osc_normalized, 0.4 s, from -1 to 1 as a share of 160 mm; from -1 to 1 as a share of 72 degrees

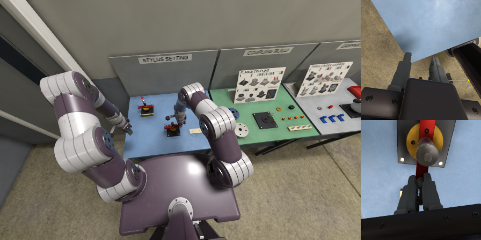R 454 -50 952, -1 0 -100, 95 30 -1, 13. L 372 298 1081, 1 0 -100, -56 -83 0, 34. Base. Camera 9 -4 1794, 50 -5 -86, -11 -99 0

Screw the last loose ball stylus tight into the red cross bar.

[0.002, 0.000, 0.005, -0.006, -0.001, -0.667, 1.00, 0.000, 0.000, 0.000, 0.000, 0.000, 0.000, 0.28, 0.000, 0.000, 0.000]
